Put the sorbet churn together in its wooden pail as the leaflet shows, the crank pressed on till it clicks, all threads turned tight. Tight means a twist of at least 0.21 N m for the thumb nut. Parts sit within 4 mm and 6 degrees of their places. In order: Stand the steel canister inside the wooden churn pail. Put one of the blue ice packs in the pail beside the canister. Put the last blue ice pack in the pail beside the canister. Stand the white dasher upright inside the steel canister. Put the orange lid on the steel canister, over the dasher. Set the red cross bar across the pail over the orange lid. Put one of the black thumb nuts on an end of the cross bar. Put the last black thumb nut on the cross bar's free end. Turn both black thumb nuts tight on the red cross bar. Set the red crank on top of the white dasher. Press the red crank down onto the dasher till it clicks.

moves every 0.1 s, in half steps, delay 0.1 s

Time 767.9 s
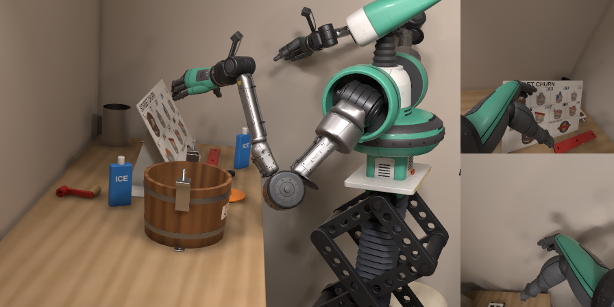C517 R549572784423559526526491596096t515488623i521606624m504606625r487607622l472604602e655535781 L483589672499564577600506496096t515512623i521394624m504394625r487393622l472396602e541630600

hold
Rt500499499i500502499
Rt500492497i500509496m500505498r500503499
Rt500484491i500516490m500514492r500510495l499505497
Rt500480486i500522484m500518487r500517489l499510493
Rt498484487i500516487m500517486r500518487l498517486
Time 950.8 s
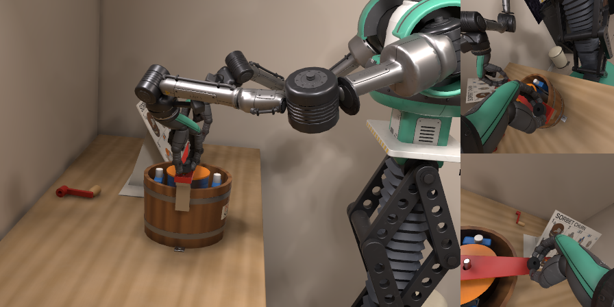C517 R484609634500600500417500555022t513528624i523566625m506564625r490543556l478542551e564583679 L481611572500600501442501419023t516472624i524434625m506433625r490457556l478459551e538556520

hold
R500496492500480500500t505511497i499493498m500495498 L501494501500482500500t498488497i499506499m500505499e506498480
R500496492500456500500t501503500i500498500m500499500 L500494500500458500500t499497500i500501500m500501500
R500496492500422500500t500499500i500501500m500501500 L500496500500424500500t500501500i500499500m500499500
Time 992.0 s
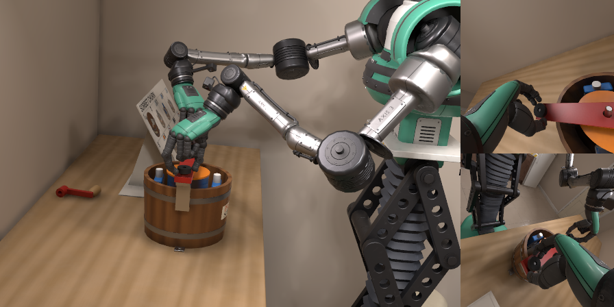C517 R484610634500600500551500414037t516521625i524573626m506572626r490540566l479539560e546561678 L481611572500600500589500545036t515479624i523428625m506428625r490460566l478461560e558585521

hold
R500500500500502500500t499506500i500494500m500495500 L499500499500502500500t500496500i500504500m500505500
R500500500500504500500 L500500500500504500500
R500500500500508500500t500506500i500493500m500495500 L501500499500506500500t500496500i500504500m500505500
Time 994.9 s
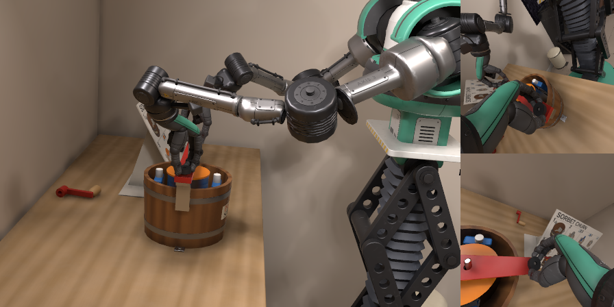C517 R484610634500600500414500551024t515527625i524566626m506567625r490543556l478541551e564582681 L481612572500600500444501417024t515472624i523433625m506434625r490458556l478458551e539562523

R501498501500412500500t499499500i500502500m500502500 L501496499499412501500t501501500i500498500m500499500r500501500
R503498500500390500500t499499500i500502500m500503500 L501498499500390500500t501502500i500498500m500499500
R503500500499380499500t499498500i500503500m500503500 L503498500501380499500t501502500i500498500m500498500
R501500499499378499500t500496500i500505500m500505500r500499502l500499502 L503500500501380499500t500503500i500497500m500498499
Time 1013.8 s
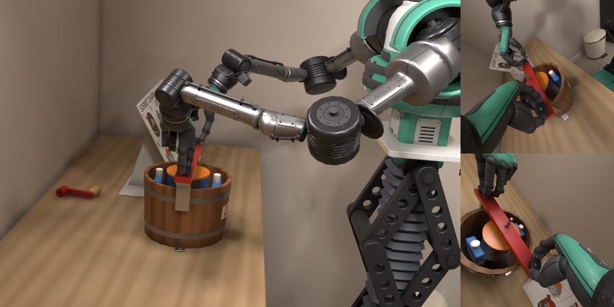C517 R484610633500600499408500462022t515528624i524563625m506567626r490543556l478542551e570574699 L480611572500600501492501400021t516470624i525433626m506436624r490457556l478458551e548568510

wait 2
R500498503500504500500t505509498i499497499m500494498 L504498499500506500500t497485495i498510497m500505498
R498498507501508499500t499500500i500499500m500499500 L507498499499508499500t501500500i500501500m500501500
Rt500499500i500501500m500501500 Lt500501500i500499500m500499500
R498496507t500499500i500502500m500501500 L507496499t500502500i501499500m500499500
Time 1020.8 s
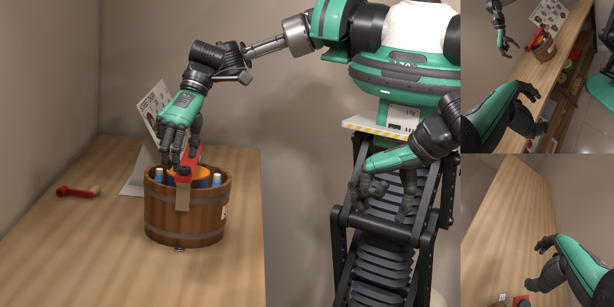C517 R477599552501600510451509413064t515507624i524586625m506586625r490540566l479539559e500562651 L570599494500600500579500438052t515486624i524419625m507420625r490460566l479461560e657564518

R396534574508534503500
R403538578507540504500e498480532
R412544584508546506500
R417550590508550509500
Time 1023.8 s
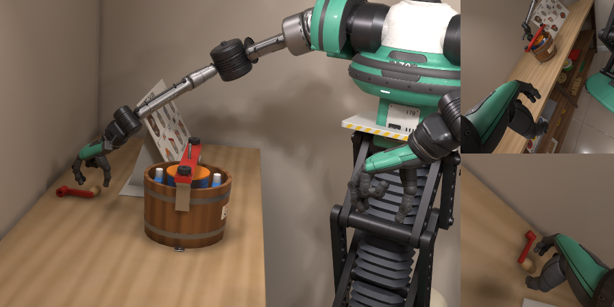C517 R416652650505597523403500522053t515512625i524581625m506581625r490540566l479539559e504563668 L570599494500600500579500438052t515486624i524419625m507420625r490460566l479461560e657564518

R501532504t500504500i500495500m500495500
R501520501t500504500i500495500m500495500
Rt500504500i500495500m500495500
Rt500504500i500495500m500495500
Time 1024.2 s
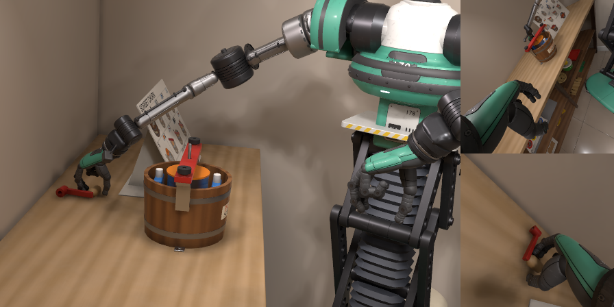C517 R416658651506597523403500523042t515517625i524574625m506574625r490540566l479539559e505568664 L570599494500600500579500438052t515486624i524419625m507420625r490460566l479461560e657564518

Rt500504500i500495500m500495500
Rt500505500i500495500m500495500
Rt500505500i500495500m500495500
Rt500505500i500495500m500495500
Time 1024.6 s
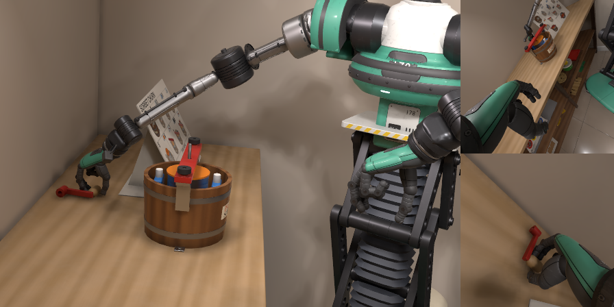C517 R416658651505597523403500523031t515522625i524568625m506568625r490540566l479539559e505568664 L570599494500600500579500438052t515486624i524419625m507420625r490460566l479461560e657564518

Rt500505500i500495500m500495500
Rt500505500i500495500m500495500
Rt499500500i500499500m500495500
Rt501513497i499494498m500495498r500500499l500500499
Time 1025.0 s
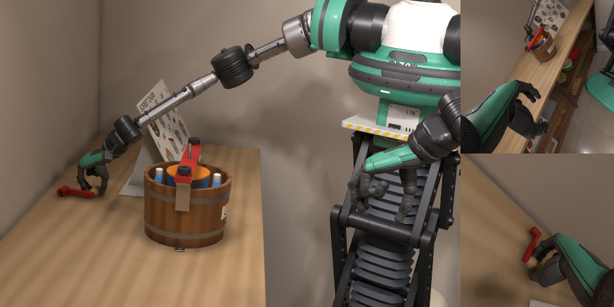C517 R416658651505597523403500523023t515526625i524563626m506563626r490540566l479539559e505568664 L570599494500600500579500438052t515486624i524419625m507420625r490460566l479461560e657564518

Rt502526492i498488496m500490495r500500497l501500498
Rt504536485i497484494m499486492l501500497
Rt503534486m499485492r500500497
Rt504534486i497482493m499483492r500500497l501500497
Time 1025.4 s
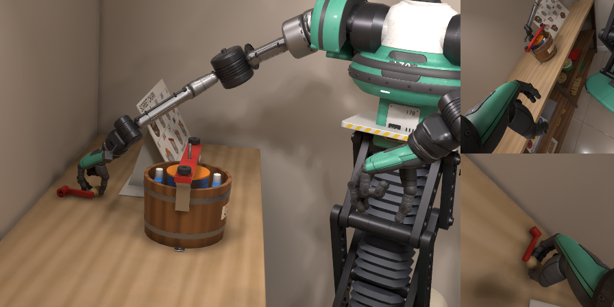C517 R416658651505597523403500523019t515528624i523563625m506562625r490540563l479539557e505568664 L570599494500600500579500438052t515486624i524419625m507420625r490460566l479461560e657564518

Rr500500497
Rr500500497l500500498
R500490500r500500497l500500498
R500476500
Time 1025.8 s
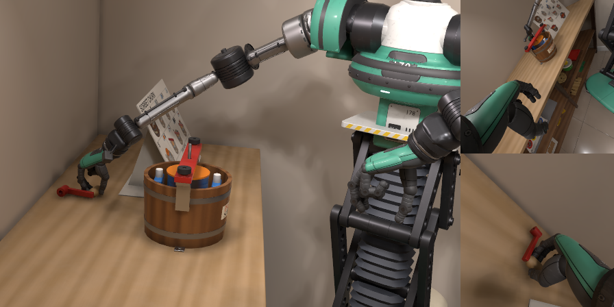C517 R416658651505597523403500523019t515528624i523563625m506562625r490540560l479539554e505568664 L570599494500600500579500438052t515486624i524419625m507420625r490460566l479461560e657564518

R503458494t503534486r500501498l500501498
R509444483501498501500
R522436460506496503500
R536434427510492504500r499501499l500501499
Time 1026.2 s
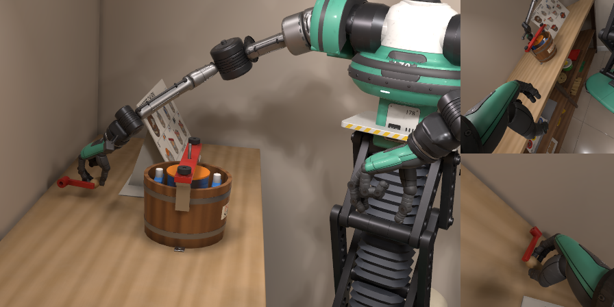C517 R418648648504597525402498521019t515528624i523563625m506562625r491541557l479540552e504560671 L570599494500600500579500438052t515486624i524419625m507420625r490460566l479461560e657564518

R549436404511488506500
R555434395513484507500
R561434395514482512500r500501499l500501500
R565432400514480515500
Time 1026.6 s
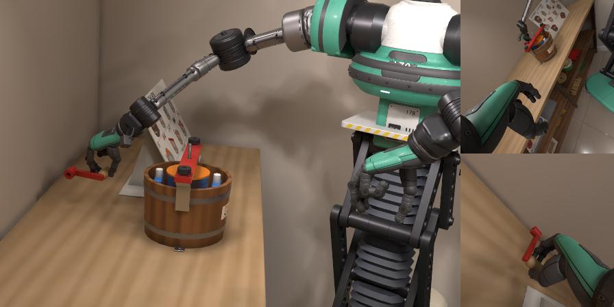C517 R428634628495594534401491511019t515528624i523563625m506562625r490542557l478541551e503557672 L570599494500600500579500438052t515486624i524419625m507420625r490460566l479461560e657564518

R573434403512476519500
R576432406514474523500
R577434407514472523500e498510483
R579434409515472522500e496516476
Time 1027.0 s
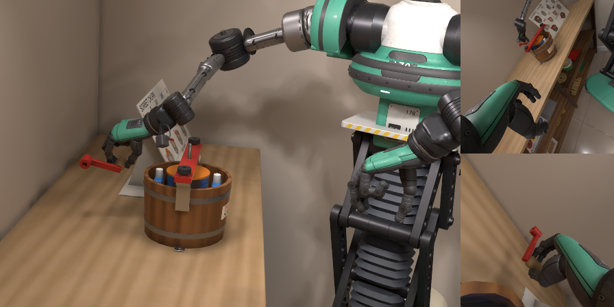C517 R442621609475588540403476492019t515528624i523563625m506562625r490542556l478542551e503557671 L570599494500600500579500438052t515486624i524419625m507420625r490460566l479461560e657564518

R579434409514470523500
R582436409515470524500
R579436412515472524500
R579438414515472524500
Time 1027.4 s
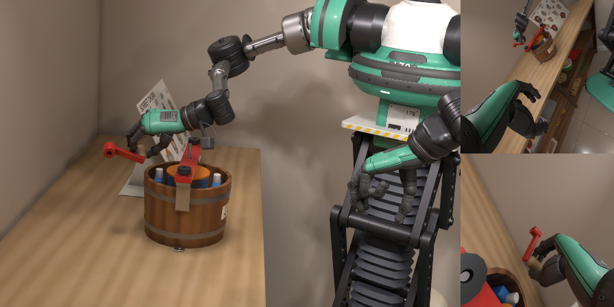C517 R456609593455579541411464472019t515528624i523563625m506562625r490542556l478542551e502561666 L570599494500600500579500438052t515486624i524419625m507420625r490460566l479461560e657564518

R576444420518470525500
R571452430521468527500
R562460441523466530500e501512466
R559470452526464533500e498504474
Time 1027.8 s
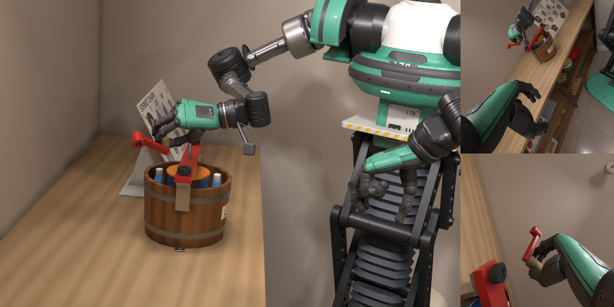C517 R470597578433564539427454449019t515528624i523563625m506562625r490542556l478542551e503568656 L570599494500600500579500438052t515486624i524419625m507420625r490460566l479461560e657564518

R555478462530462535500
R552484467533462538500
R549484470533462538500
R547486472533462538500
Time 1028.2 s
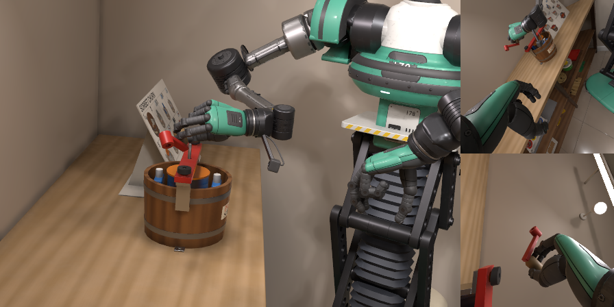C517 R480592569411536529456454423019t515528624i523563625m506562625r490542556l478542551e503569652 L570599494500600500579500438052t515486624i524419625m507420625r490460566l479461560e657564518

R546486473533460538500
R546486476533460538500
R546484476533462538500
R545484474533462538500
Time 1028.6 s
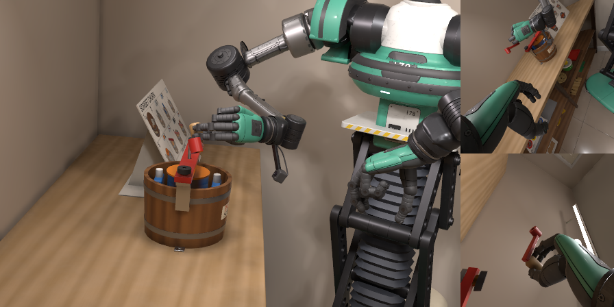C517 R490587562400503505495470405019t515528624i523563625m506562625r490542556l478542551e502566655 L570599494500600500579500438052t515486624i524419625m507420625r490460566l479461560e657564518

R542484474532462536500
R540484476530464535500
R536486480527468532500
R529488484522474526500e490470515
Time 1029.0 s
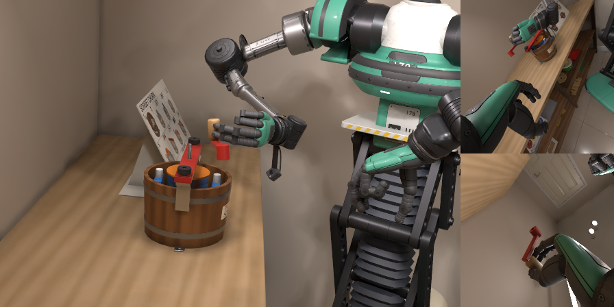C517 R498584556403482481521491403019t515528624i523563625m506562625r490542556l478542551e501563658 L570599494500600500579500438052t515486624i524419625m507420625r490460566l479461560e657564518

R517490489515482516500
R507494493507490507500
R501500499
hold
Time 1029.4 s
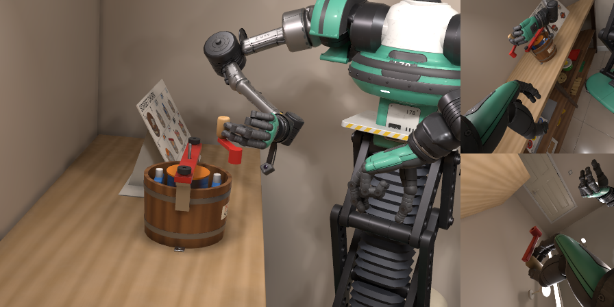C517 R501582554408475469532502405019t515528624i523563625m506562625r490542556l478542551e500559660 L570599494500600500579500438052t515486624i524419625m507420625r490460566l479461560e657564518

hold
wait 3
B499499496
B494494484
B488489467
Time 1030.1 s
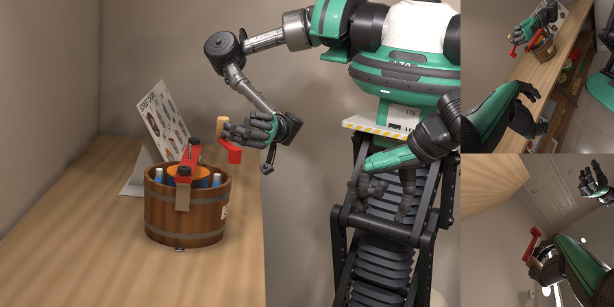C517 R501582555408475469531502405019t515528624i523563625m506562625r490542556l478542551e500559660 L569599495500600500578500438052t515486624i524419625m507420625r490460566l479461560e657564518

B482483450
B478480438
B475477430
B474477429
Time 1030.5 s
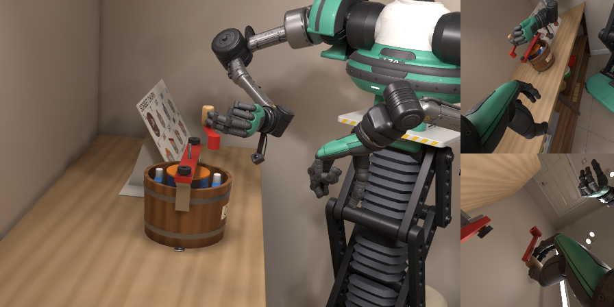C517 R490582587404475486514502401019t515528624i523563625m506562625r490542556l478542551e508559692 L547599516500600500566500425052t515486624i524419625m507420625r490460566l479461560e638564524

B476479434
B480483445
B486487459
B492492476
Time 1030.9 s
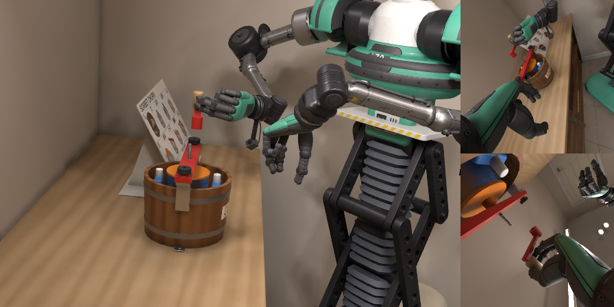C517 R486582617403475500500502400019t515528624i523563625m506562625r490542556l478542551e518559715 L532598538500600500555500416052t515486624i524419625m507420625r490460566l479461560e624564531

hold
hold
hold
hold
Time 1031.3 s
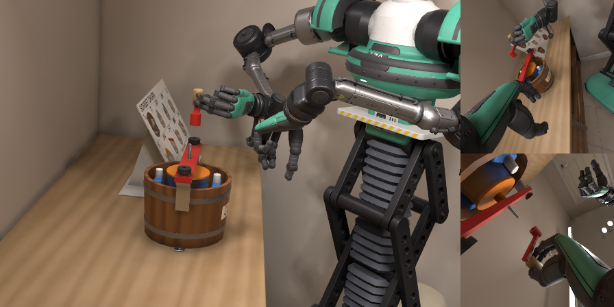C517 R485582621403475502497502400019t515528624i523563625m506562625r490542556l478542551e521559721 L530599541500600500552500415052t515486624i524419625m507420625r490460566l479461560e619564533

hold
hold
hold
hold
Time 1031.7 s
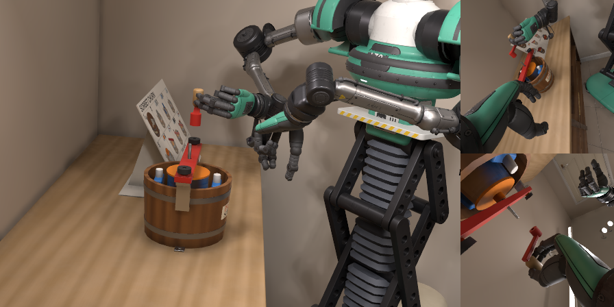C517 R486582622403475503497502400019t515528624i523563625m506562625r490542556l478542551e521559721 L530598542500600500552500415052t515486624i524419625m507420625r490460566l479461560e620564533

hold
R496518501500502500500
R493534504501504499500
R490544507501504499500
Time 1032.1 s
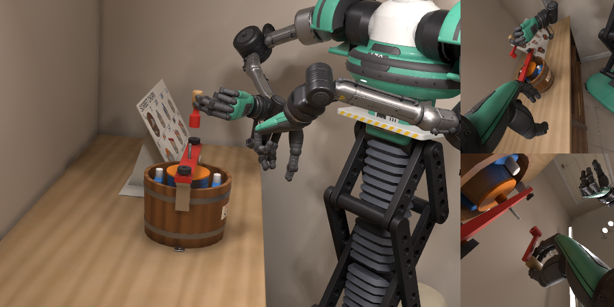C517 R485584622403475503496502400019t515528624i523563625m506562625r490542556l478542551e521559721 L530599541500600500552500415052t515486624i524419625m507420625r490460566l479461560e620564533

R491536505
R494522503500502500500
hold
R500500500
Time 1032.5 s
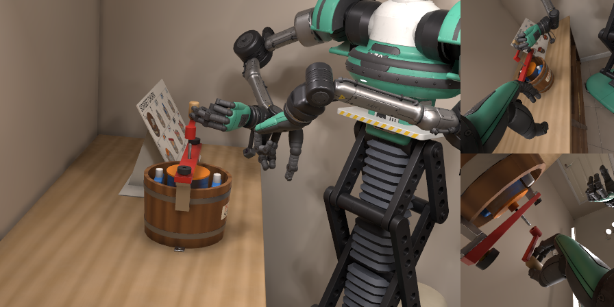C517 R483590622403476505494503400019t515528624i523563625m506562625r490542556l478542551e522562719 L530599541500600500552500415052t515486624i524419625m507420625r490460566l479461560e620564533

hold
hold
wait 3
R501504499
R504510499
